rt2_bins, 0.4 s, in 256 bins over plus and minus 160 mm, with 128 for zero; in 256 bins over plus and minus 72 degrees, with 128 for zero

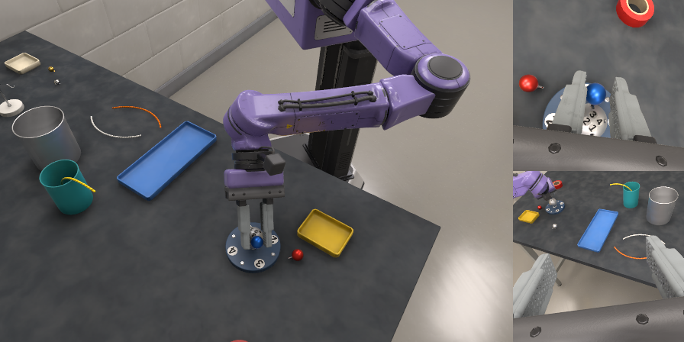R 372 -30 366, 37 82 -44, 91 -41 2, 94. L 406 641 70, 18 69 -70, 98 -13 12, 27. Camera 507 973 636, -20 -64 -75, -95 31 -1

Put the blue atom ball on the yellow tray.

0 128 128 128 128 128 128 0 128 129 127 104 129 123 172
